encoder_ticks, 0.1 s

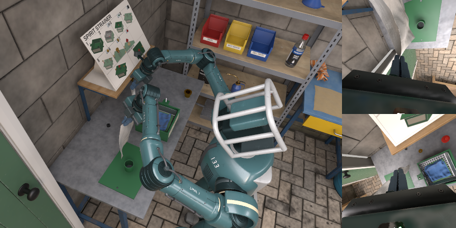R joints 122 57 -95 98 -85 85 70, 522 -283 394, 47 7 -88, -40 -87 -28, 2. L joints 121 -1 -92 75 93 -92 125, 498 -69 395, 47 6 -88, -69 65 -32, 2. Torso joints 404. Base. Camera 278 545 1228, 4 -64 -76, -98 -16 9
3435,2699,963,3167,1078,3015,2841,2,3427,2039,999,2900,3107,1003,3473,2,404,0,0,2048

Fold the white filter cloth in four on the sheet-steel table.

3451,2754,972,3193,1086,3049,2829,0,3436,2001,1017,2899,3117,989,3521,5,404,0,0,2048
